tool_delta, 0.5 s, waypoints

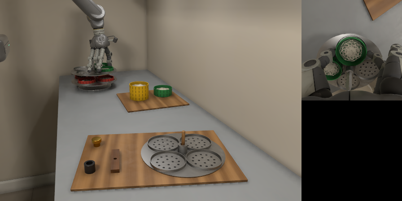R -262 303 1452, 11 99 -4, -33 0 -94, 96, tips 0 -63 176, 30 115 165, 0 57 178, -30 109 169. Base. Camera 434, 0 33 94, 100 1 0

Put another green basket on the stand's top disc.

R518501492501501499510t500497500i500508493m500506500r500514490 B500500500
